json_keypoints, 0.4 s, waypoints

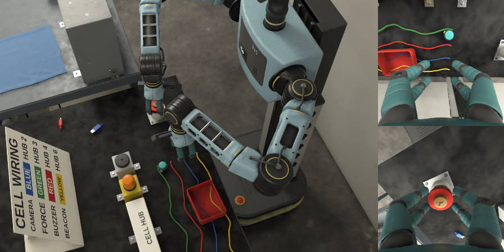R 444 -36 996, 0 0 -100, 41 91 0, 44, tips 18 -30 130, 19 30 130, -19 30 131, -19 -31 131. L 426 193 1053, 0 0 -100, 0 -100 0, 40, tips 19 28 131, 19 -28 131, -19 -28 131, -19 28 131. Base. Camera 621 884 2344, -16 -50 -85, -94 33 -2
{"right": {"points": [444.3, -36.2, 1115.7, 431.4, -64.8, 995.6, 457.6, -7.0, 995.8], "thumb": [18.3, -29.9, 130.5], "index": [18.6, 29.8, 130.4], "middle": [-18.6, 30.0, 130.7], "ring": [-18.6, -30.8, 130.9]}, "left": {"points": [426.2, 193.0, 1173.2, 425.9, 163.0, 1053.2, 426.0, 223.0, 1053.3], "thumb": [18.6, 28.1, 131.1], "index": [18.6, -28.1, 131.4], "middle": [-18.6, -28.1, 131.4], "ring": [-18.6, 28.1, 131.3]}, "base": [0.0, 0.0, 0.000]}

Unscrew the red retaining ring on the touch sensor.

{"right": {"points": [444.4, -36.1, 1115.7, 417.8, -53.6, 995.7, 471.1, -18.5, 995.7], "thumb": [18.4, -29.6, 131.3], "index": [18.6, 30.2, 131.3], "middle": [-18.6, 30.4, 130.8], "ring": [-18.6, -30.0, 130.9]}, "left": {"points": [426.1, 192.7, 1173.4, 426.0, 162.8, 1053.4, 426.0, 222.9, 1053.5], "thumb": [18.6, 27.7, 131.2], "index": [18.6, -28.0, 131.5], "middle": [-18.6, -28.0, 131.5], "ring": [-18.6, 28.0, 131.4]}, "base": [-0.1, 0.1, 0.000]}
